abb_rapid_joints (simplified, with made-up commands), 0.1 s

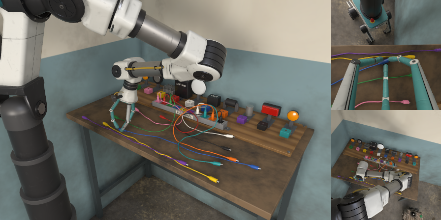R joints 28 61 -70 127 53 -64 33, 352 -175 21, 0 28 -96, 87 48 14, 18, tips 0 -16 200, 13 8 199, -13 7 199. Torso joints 496. Base. Camera -589 -516 608, 88 13 -46, 14 -99 -1
MoveAbsJ [27.6,61.2,-70.2,127.2,52.7,-64.4,33.0], v10, fine, tool0;
g_MoveTo 18.1;
Set_thumb [0.0,-15.7,199.9];
Set_index [13.2,7.7,199.2];
Set_middle [-13.5,7.4,199.4];
Set_torso [496.2];
Set_base [0.0,0.0,0.0];

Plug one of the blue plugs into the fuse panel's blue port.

MoveAbsJ [27.6,62.1,-69.7,127.1,53.9,-63.3,32.0], v40, fine, tool0;
Set_thumb [0.0,-15.8,199.9];
Set_index [13.5,8.1,199.6];
Set_middle [-13.6,7.4,199.4];
Set_base [0.0,0.1,0.0];
